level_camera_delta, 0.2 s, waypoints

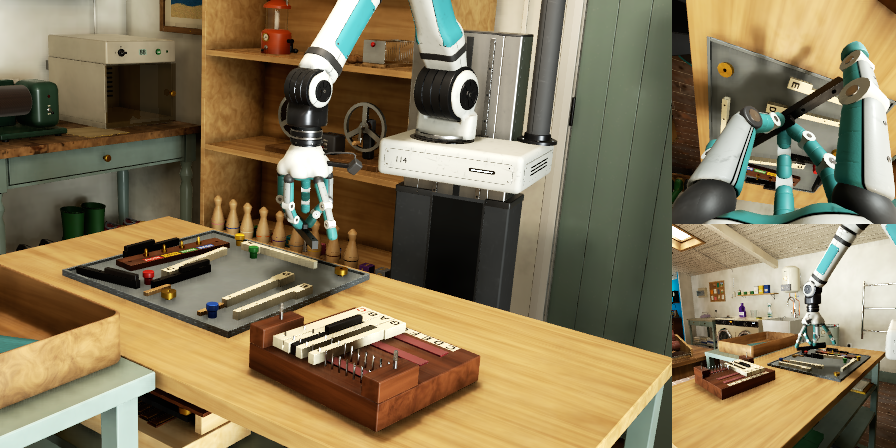R -42 413 1517, 0 100 1, -96 0 -29, 6, tips 0 -12 145, 94 -30 143, 6 9 145, -6 9 145, -93 -30 144. Base. Camera 1358, 1 26 96, 100 -5 0

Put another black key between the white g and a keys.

R511500449500518500505t500525481i500500500m486480482r514480482l500500500 B500500500
